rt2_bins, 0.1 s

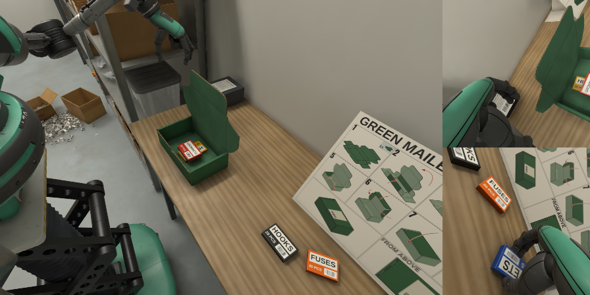R 571 -546 818, 16 -19 -97, 76 65 -1, 40, tips 15 16 124, 23 71 126, 6 72 125, -10 40 58, -21 41 53. L 480 265 1066, -8 4 -100, -91 41 9, 65, tips 15 -6 124, 24 -87 126, 6 -87 125, -10 -40 66, -21 -39 59. Base. Camera 278 -446 1394, 33 62 -72, 88 -47 1

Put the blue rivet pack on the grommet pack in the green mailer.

0 128 128 129 128 128 128 187 128 128 128 128 128 128 128 128 128 128 128 128 128 128 128 128 128 128 128 128 128 80 128 128 128 128 128 128 128 128 128 128 128 128 128 128 128 128 128 128
